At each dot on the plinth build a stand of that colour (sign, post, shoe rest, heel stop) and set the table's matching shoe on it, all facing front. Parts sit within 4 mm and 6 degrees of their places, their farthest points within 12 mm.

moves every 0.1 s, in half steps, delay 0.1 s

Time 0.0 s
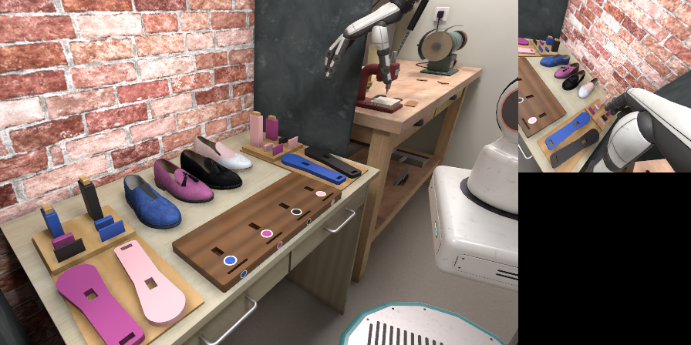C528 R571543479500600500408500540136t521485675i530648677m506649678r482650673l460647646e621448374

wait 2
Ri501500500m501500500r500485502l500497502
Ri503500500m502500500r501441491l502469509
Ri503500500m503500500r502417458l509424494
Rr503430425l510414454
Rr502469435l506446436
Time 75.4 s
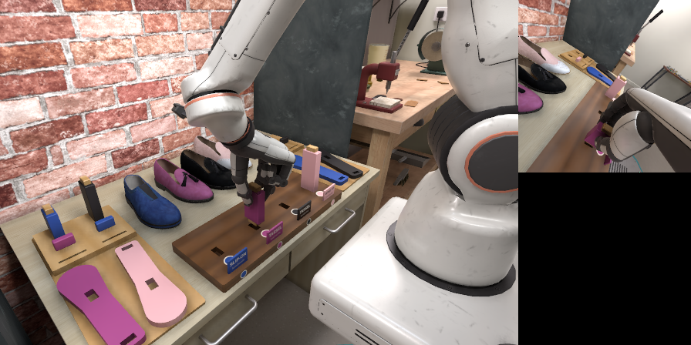C528 R496593397493600507568500573016t521549676i533587677m508586678r486561579l469559572e546452345

hold
R500500500
R500500502
hold
hold
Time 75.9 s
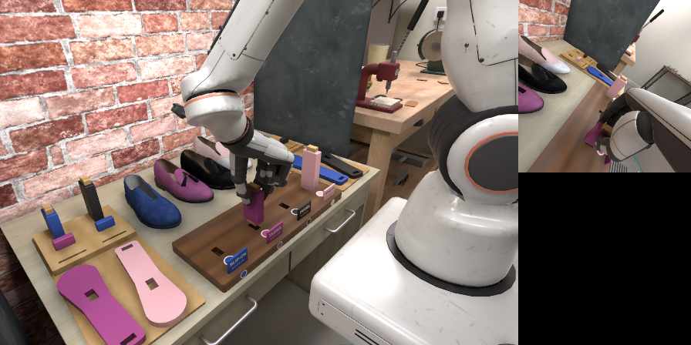C528 R496593397493600506568500573016t521548676i534586677m510586678r486561579l469559572e545452345

hold
R502502500
R502506500
R502508500498500500500
R502508500
R502510500
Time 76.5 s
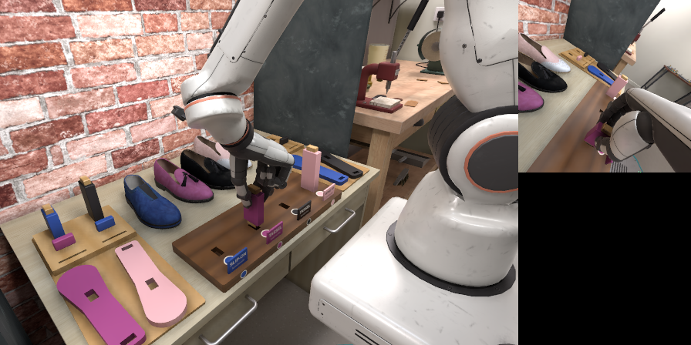C528 R496595397494600505568500573016t521548676i534586677m510586678r486561579l469559572e544452345

R502510500
R502508500
R502510500
R502514500
R502514500
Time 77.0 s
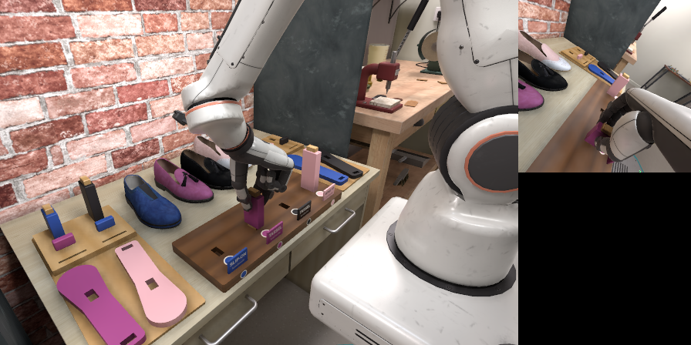C528 R496597397494600506568500573016t521548676i534586677m510586678r486561579l469559572e542453346

R502516500
R502518498
R502520498
R502520498
R502520500
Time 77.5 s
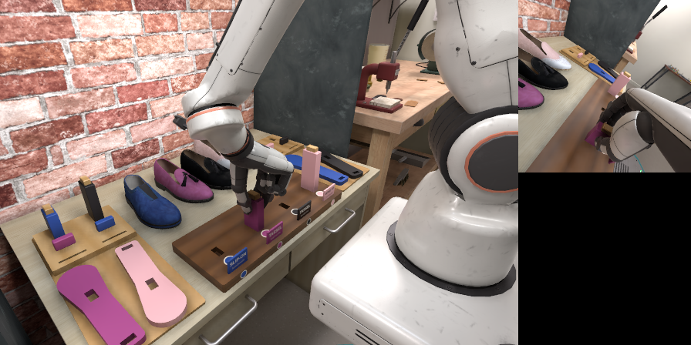C528 R496600397493600506568500573016t521548676i534586677m510586677r486561579l469559572e540454347

R502520500
hold
R502508498
hold
R502504498
Rt503527491
hold
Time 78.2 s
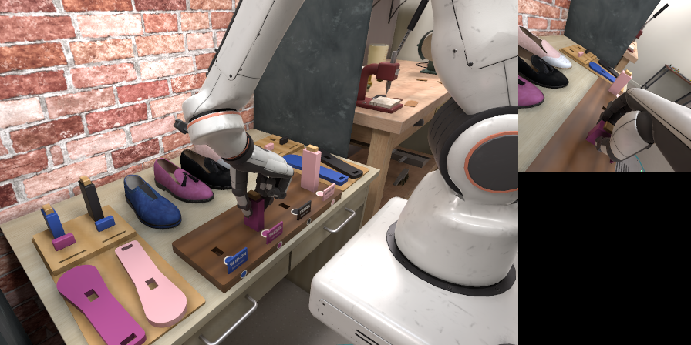C528 R496601397494600506568500573016t521548676i534586677m510586677r486561579l469559572e539455347

hold
R502500500
R502496500502500500500
hold
R500496500
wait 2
R502500500t503521493i498492498m498488495
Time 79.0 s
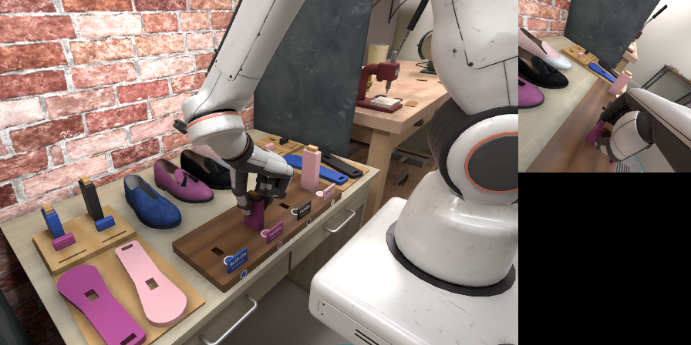C528 R496601397493600507568500573017t520548677i534586677m509586678r486561579l469559572e539454347

R502502500t501507498i499497499m499496498
R502502500t500499500i500501500m500501500
Rt500499500m501501500
Rt500499500i500502500m501502500
Rt500498500i500502500m500502500
R502500500t500493500i500506500m500506500r500499502l500499502
Rt501488499i500511500m499510500r500496504l501496504
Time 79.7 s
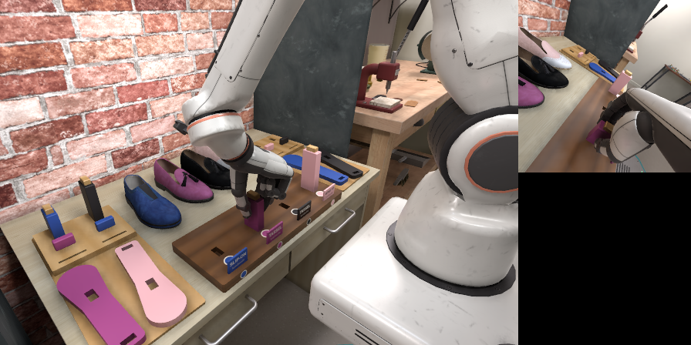C528 R496601397493600507568500573025t520543677i534590677m510590678r486560580l469559573e538455347

Rt501491500i500509501r500497509l501498507
R504500501i500504501r500499506l501499505
Rr500500504l501500503
Rr500500503l500500502
Rt500501500l500500502
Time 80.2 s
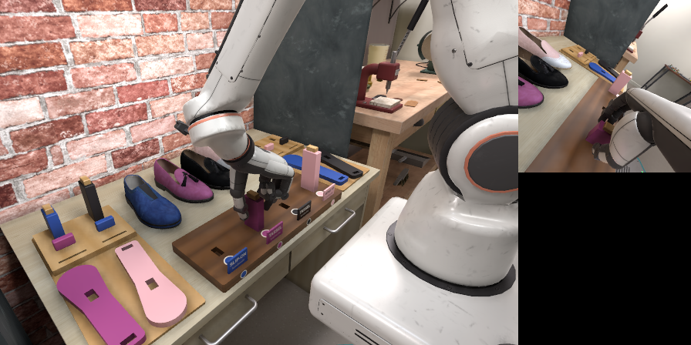C528 R496602398493600507568500573043t521534677i534598678m509598678r486557588l470556580e538455347

Rr500500503l500500502
R500488500t500497500i500504500m500504500r500500503l501500502
R502466500t500496500r500500503l501500502
R498444502498488500500r500500503l500500503
R491428502498466500500l500500502
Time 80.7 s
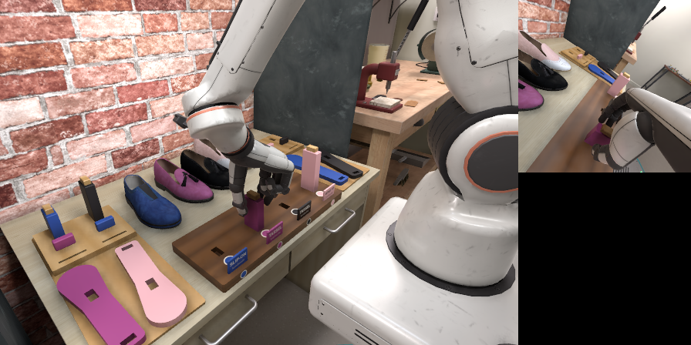C528 R495595398493600506565500576049t521531677i534602678m509602678r486557593l470556583e545452345

R478426506496448501500
R461434508494438501500
R443450510492434500500
R427464509490432500500
R414474508490432498500
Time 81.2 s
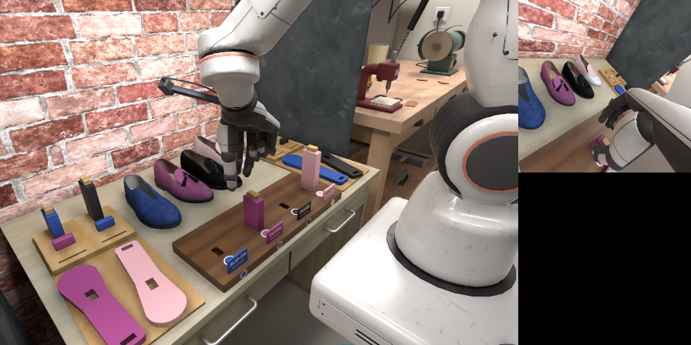C528 R483579399494600494513506599050t521531677i534602678m509602678r486557594l469556584e562448340

R406482509492432498500
R403490506492434498500
R401496504494436499500
R404498500496438499500
R405500496498440500500
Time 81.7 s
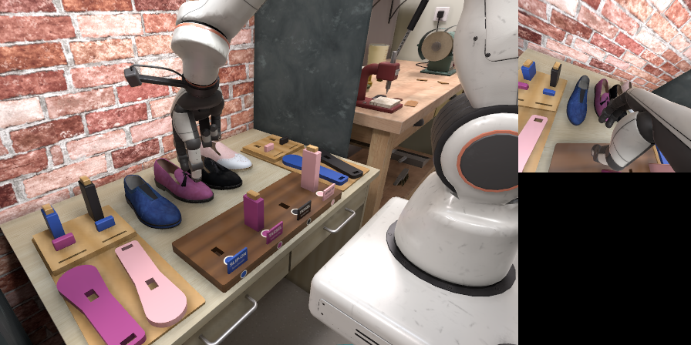C528 R457577400505599487453514587050t521531677i534602678m509602678r486557594l469556584e551450346

R403502494500442500500
R406506492502444500500
R406508492502444502500
R406510490501446504500
R408512489503450507500
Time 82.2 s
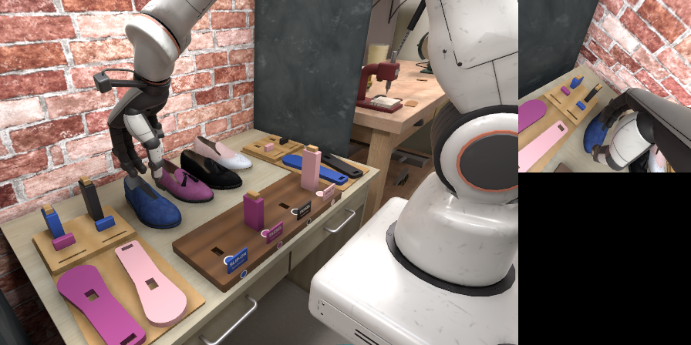C528 R432578398514599494415515551050t521531677i534602678m509602678r486557594l469556584e535457353

R407512486503450507500
R409512487502450509500
R409514487502450511500
R409518485502450511500
R409518485499448512500
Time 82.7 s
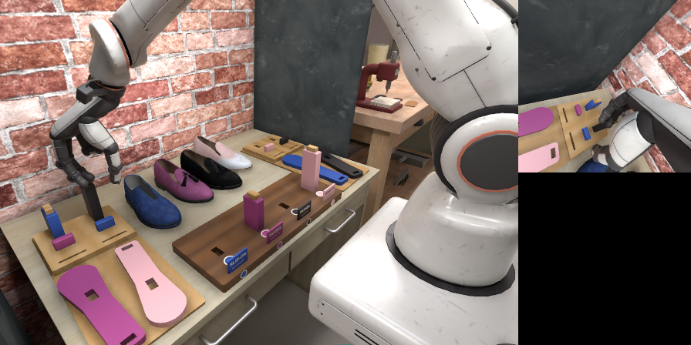C528 R406581395510599504401509505050t521531677i534602678m509602678r486557594l469556584e518469359

R413520486498444512500
R415520486498440512500
R427520487498440512500
R445518488496444511500
R457518491496448507500
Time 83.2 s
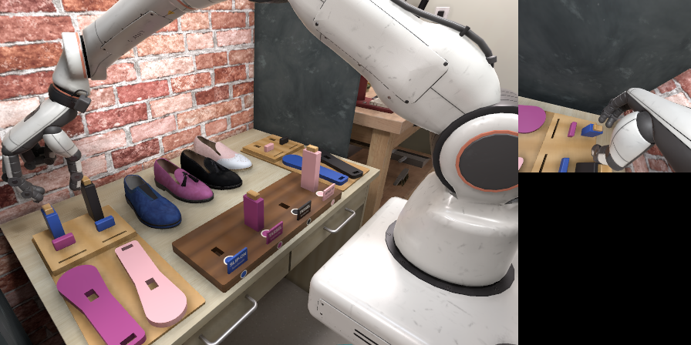C528 R384586392499600507413502451050t521531677i534602678m509602678r486557594l469556584e502490368

R471516494497456505500
R485514495497464503500
R497506497498478502500
hold
hold
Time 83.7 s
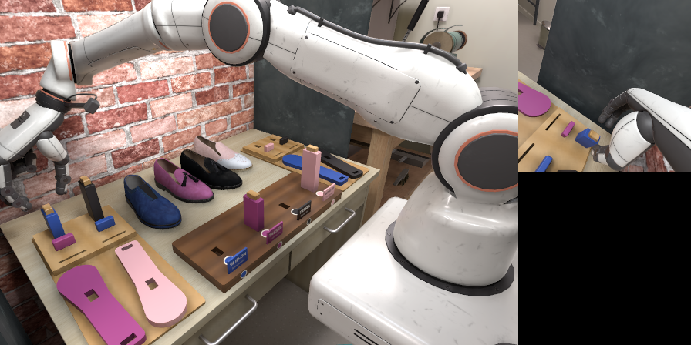C528 R380589391495600506429500429050t521531677i534602678m509602678r486557594l469556584e495506372

R502500498498502502500
hold
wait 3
R504496501
hold
hold
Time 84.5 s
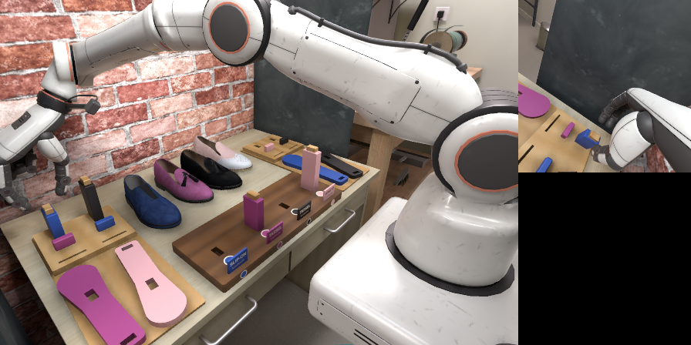C528 R380589391494600505429499430050t521531677i534602678m509602678r486557594l469556584e495505372

R502496498
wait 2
R504516499500498498500t500506500i500494500m500495500
R505536497
R505552497i500494500m500495500
R504552499500500500500t500504500i500494500m500495500
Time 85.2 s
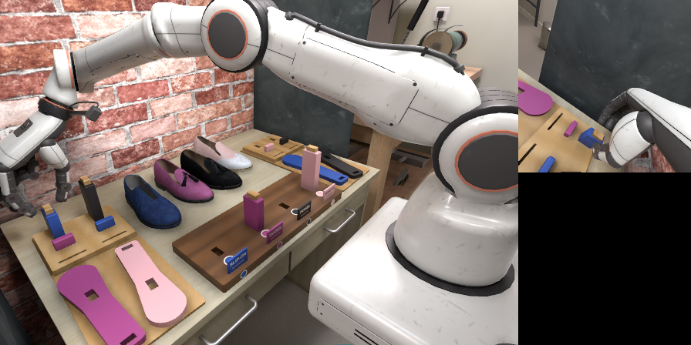C528 R380596391496600505429500429039t521536677i534596678m509597678r486557594l469556584e494509372

R504544499t500504500i500494500m500495500
R504532499t500504500i500494500m500495500
R502514500t500505500i500494500m500495500
Rt500505500i500494500m500495500
Rt500505500i500494500m500495500
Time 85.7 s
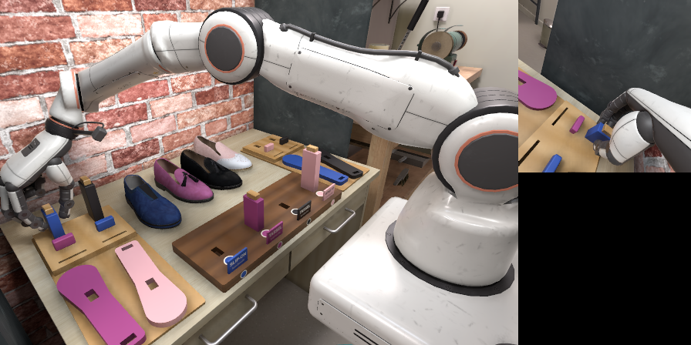C528 R380603391496600505429500429024t521543677i534587678m509589678r486557594l469556584e493512373

Rt500505500i500493500m500495500
Rt500500499i500499499m500495500
Rt500500499m500499500
Rt501513497i498492498m499496498r500500498l501500499
Rt502524493i498487496m499492496r500500496l501500496
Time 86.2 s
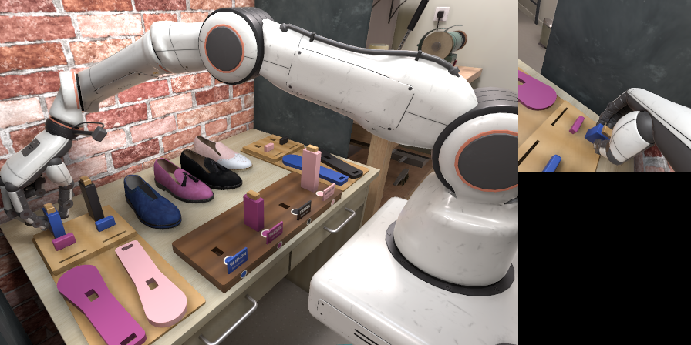C528 R380603391496600505429500429019t521544676i534584678m509585678r486557594l470556584e493512373

Rt503531490i497483495m499488494r500500496
Ri497483494m499487494r500500496l501501496
Rr499500496l501501496
Rr499500496
R502494498r500501496l500501497
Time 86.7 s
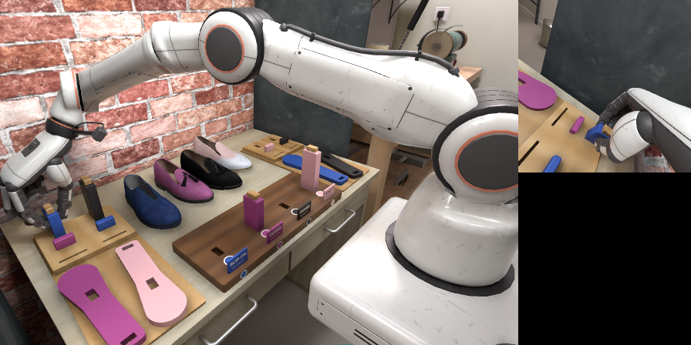C528 R380603391496600505429500429016t521546676i534583679m508585678r486557587l470557578e493512373

R502480498r500501496l500501497
R506466499
R520456500r500501496l500501497
R539454500500498500500
R562452497
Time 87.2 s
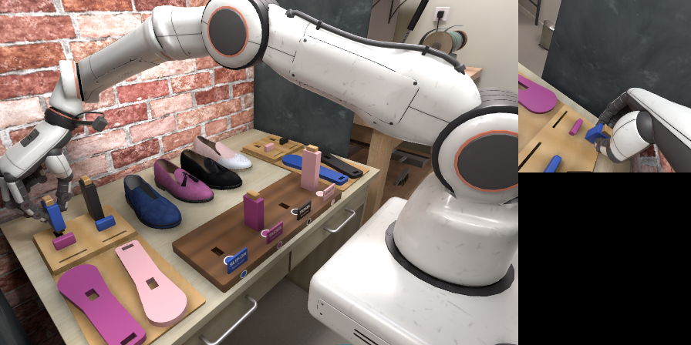C528 R384596391495600505430500429016t521546676i534583679m508585678r486558581l469559573e496503372

R585450494r499502498l500501499
R604456491
R613470489498498498500
R620488485
R625500481499498496500
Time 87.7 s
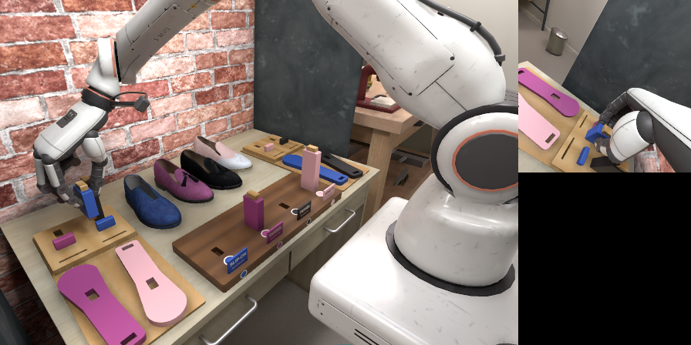C528 R411587388494600505430499428016t521546676i534583679m508585678r486560580l469560572e514475368

R623508479
R625516478499498496500
R625518478500496498500
R626520476
R624520475
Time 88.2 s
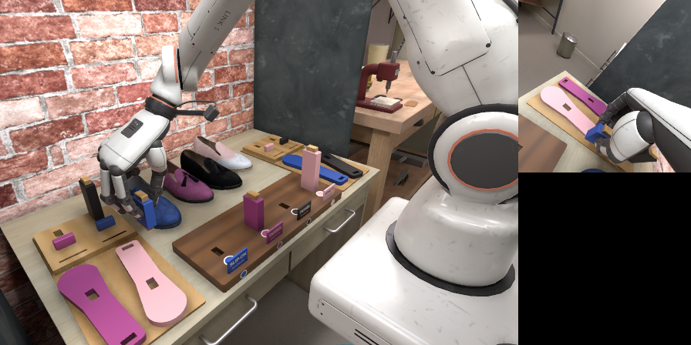C528 R444591381493600506432500427016t521546676i534583679m508585678r486560580l469560572e533460362

R621520477
R617520478499498496500
R607518480
R583514485
R559510490
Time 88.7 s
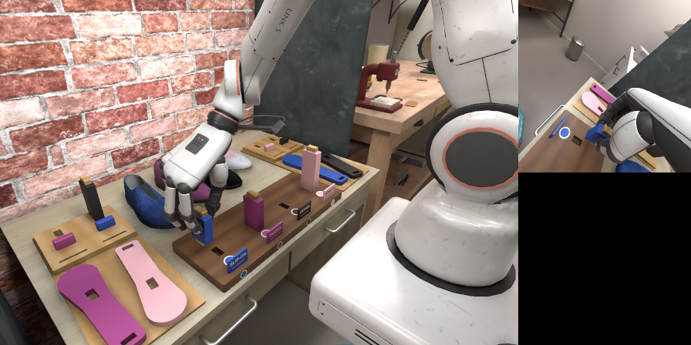C528 R472596376494600505432500427016t521546676i534583679m508585678r486560580l469560572e546454357

R534506493
hold
hold
hold
hold
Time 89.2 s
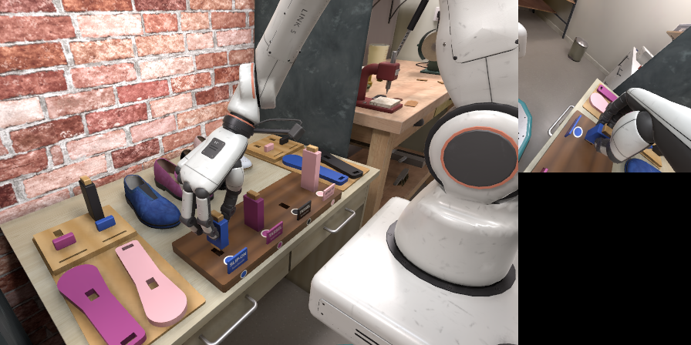C528 R477597375495600505432500427016t521546676i534583679m508585678r486560580l469560572e548453357

hold
hold
R500500502
hold
hold
hold
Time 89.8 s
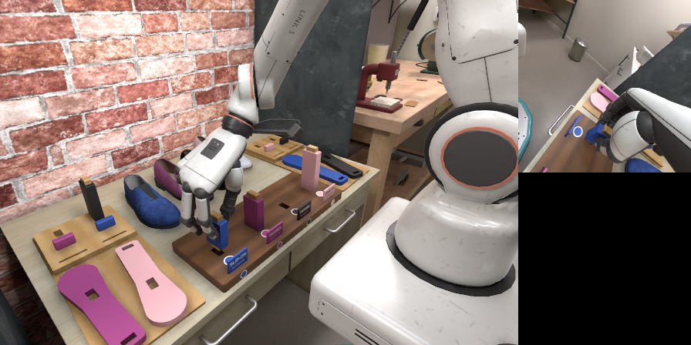C528 R476598375495600505432500427016t521546676i534583679m508585678r486560580l469560572e547453357

hold
R500504498498504500500
R500508498498506498500
R500510498498504498500
R500508500498504500500
R500510500
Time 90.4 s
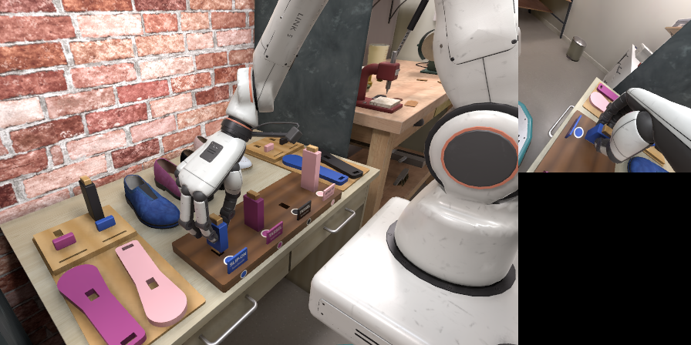C528 R476600375497600503429500429016t521546676i534583679m508585678r486560580l469560572e546454358

R502510500
R502510500
R502510500
R502514498
R504516499
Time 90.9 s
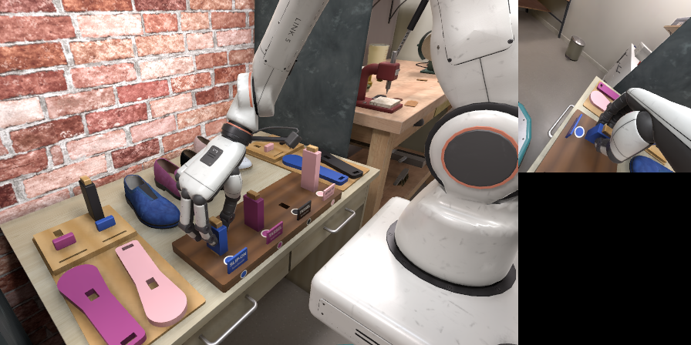C528 R476602375497600503429500430016t520546676i534583679m508585677r486560580l469560572e544455360

R504518501
R504520501
R504520501
R504520499t505529490i496483494r500501499
R504520501
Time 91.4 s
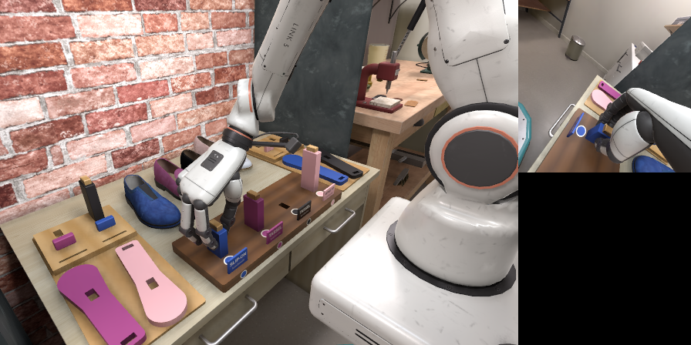C528 R476604375496600503429500430016t520546676i534583679m508584677r486560580l469560572e543456361

R504518501
R504510501
R504506501
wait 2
R504500501
R504494501
R502494500
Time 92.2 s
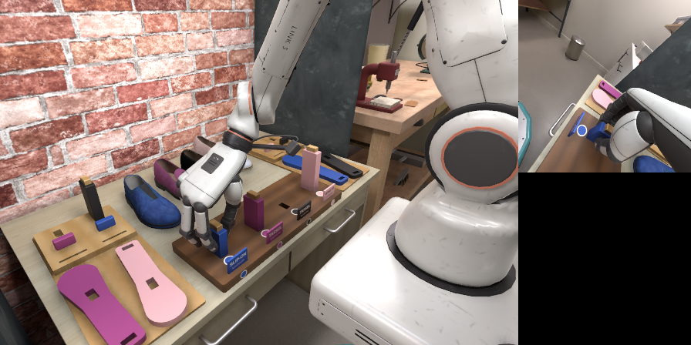C528 R476605375496600503429500429016t521546677i533583679m508584677r486561579l469560572e542456361

R502494500
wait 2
R502500500t503522493i498487495m500491496
R502504500t501508498i499496499m500497499
Rt500499500i500501500m500501500
Rt500499500i500501500m500501500
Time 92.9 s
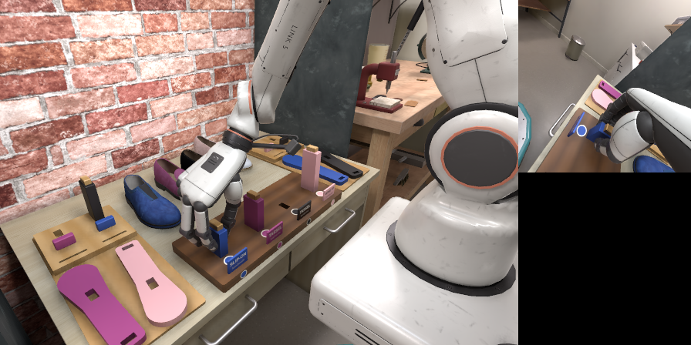C528 R476605375496600503429500430019t521545677i533584679m509585677r486561579l469560572e542456362

Rt500498500i500502500m500502500
Rt500498500i500502500m500502500
Rt500499500m500501500r500500501l500500501
R502484500t500495500i500508499m500506500r500499502l501498503
R502464500t500490500i500513499m500512500r500499505l500498504
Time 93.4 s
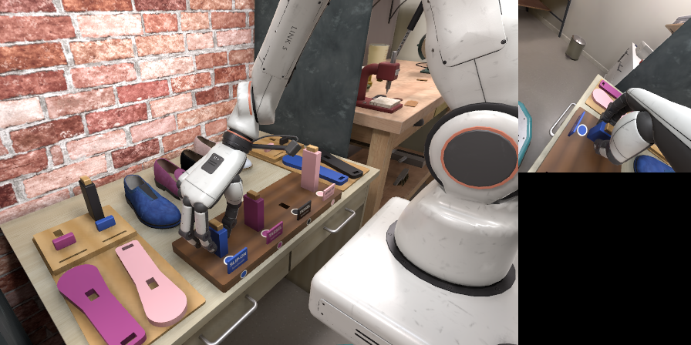C528 R476604375497600503429500429025t521542677i533588679m509589677r486560580l469559573e543456361

R497454505t500488500i500514500m500514501r500496506l501497507
R487454514t501493500r500498509l500499505
R462454533498500498500r500500506l500500504
R434454551497500495500m500501500r500500506l501500502
R408458558497500495500r500500503l501500502
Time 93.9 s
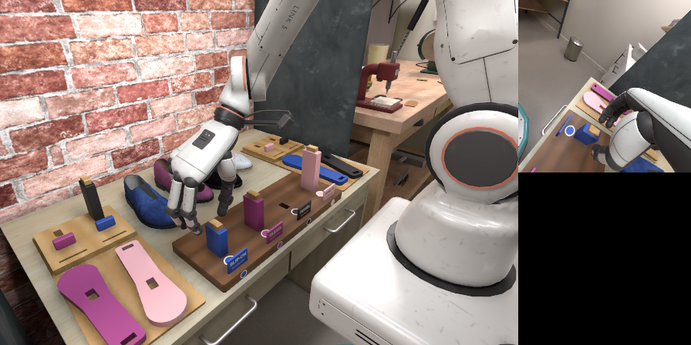C528 R468592381498600503429500429050t522531677i533602679m509602678r486558591l469557581e544455359

R394464555r500500503l501500502
R386472547498500498500l500500502
R379476540r500500501
R378478537500500502500l500499501
R378478535l501499501
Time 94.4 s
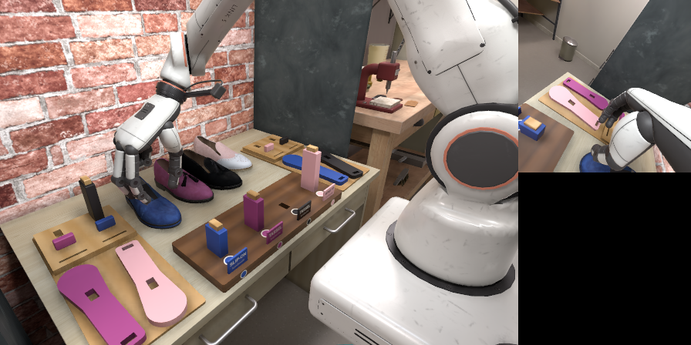C528 R437584394502600501430502429050t522531677i533602679m509602678r486557594l469556583e527466369

R382480536499500504500l501499501
R386484535
R397488533
R408490528
R419492526
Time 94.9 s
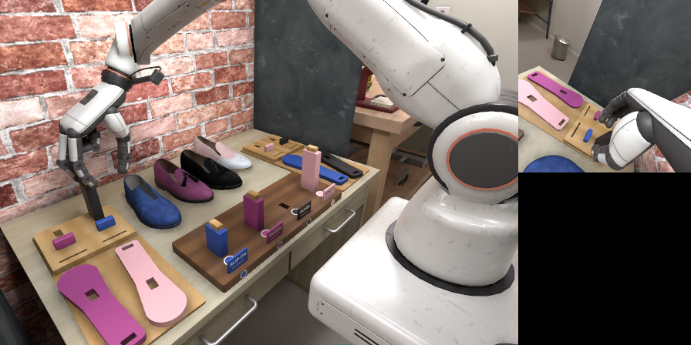C528 R407580403502600500430501429050t522531677i533602679m509602678r486557594l470555584e509487377

R431494524
R449498518499500504500
R474498509
hold
hold
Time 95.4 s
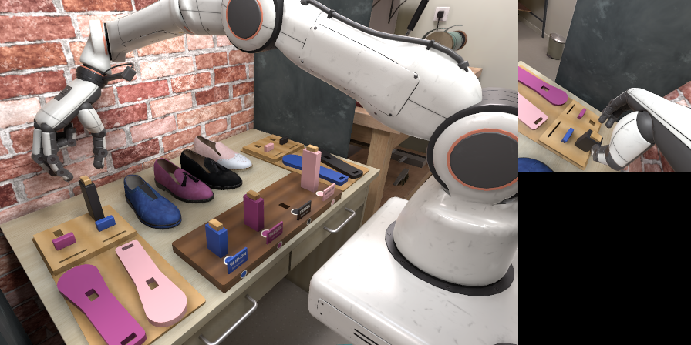C528 R396580407502600499430501429050t522531677i533602679m509602678r486557594l470555584e501502380

hold
R504518499502500502500t500503500i501495500m500497500
R504538499t500505500i501493500m500494500
R504550499t500505500i500493500
R504548499t499505500i500493500m500494500
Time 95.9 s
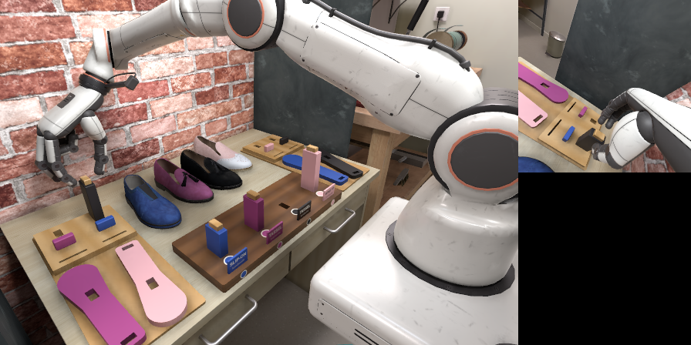C528 R396587407500600500430500429040t522535677i534596679m509597678r486557594l470555584e501502380

R504542499t499504500i500493500m500494500
R502530498t500504500i500493500m500494500
R502516500t500505500i500493500m500494500
Rt500505500i500493500m500494500
Rt500505500i500492499m500494500
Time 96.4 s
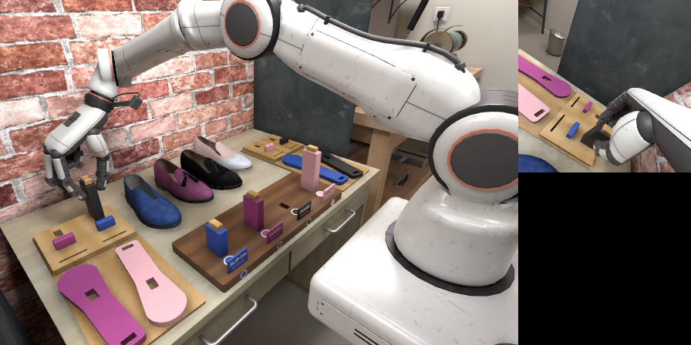C528 R396594407500600500430500429023t521542677i534585679m509588678r486557594l470555584e500505381

Rt500505500i500492499m500494500
Rt500500499i499498499m500494500
Ri499499499m500498499
Rt501514496i498492497m500496497r500500498l500500499
Rt502526493i498488496m500492495r500500496l501500496
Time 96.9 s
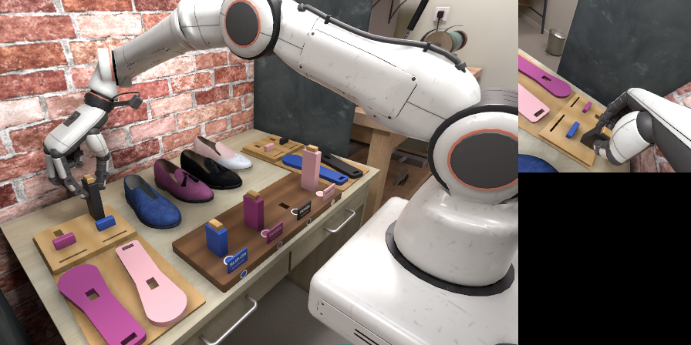C528 R396594407500600500430500429019t521542676i534582678m509583678r486557594l470555584e500505381

Rt503533490i497484495m499488494r500500496
Rm499487494r500500496l501501496
Rt503530490i497483494r500500496l501501496
Rr500500496
R504496501r500501496l500501497
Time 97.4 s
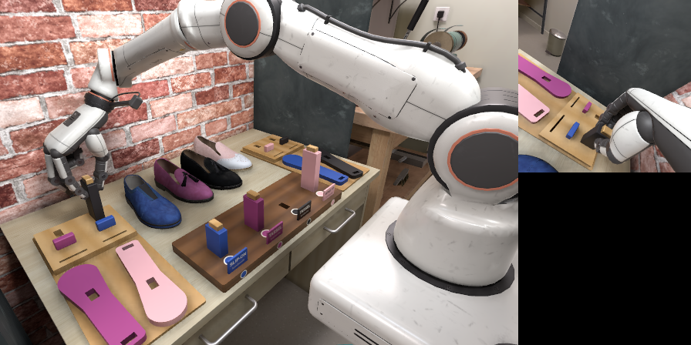C528 R396594407500600500430500429016t521545677i534582679m509583678r486557587l470557578e500505381

Rr499501496l500501497
hold
Rr499501496l500501497
hold
hold
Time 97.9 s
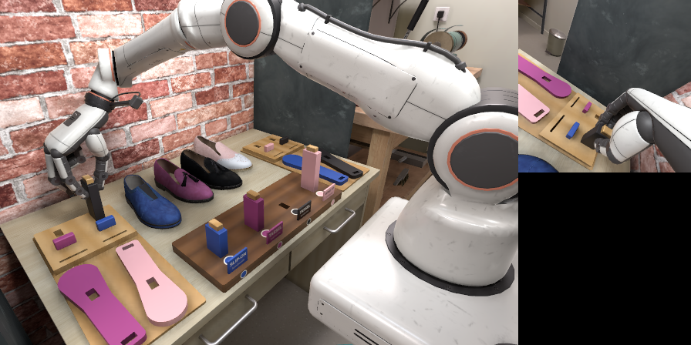C528 R396594407500600500430500429016t521545677i534582679m509583678r486558581l469558573e501505381

R504478501r500502498l500501499
R508460500
R527448500
R549450498500498500500
R578448500
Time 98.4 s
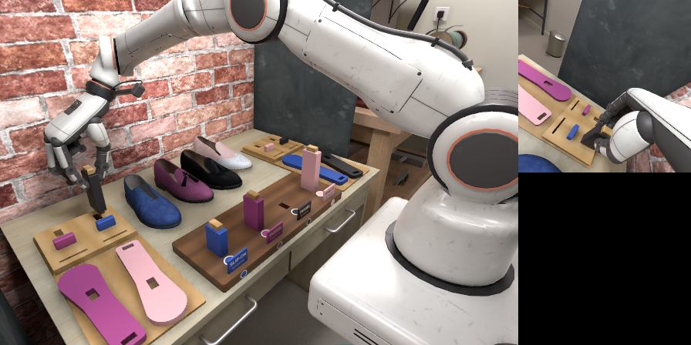C528 R401585407500600500430500429016t521545677i534582679m509583678r486560580l469559572e505495379

R602450501
R618456503498498500500
R628466503
R632480506
R631496507497498497500
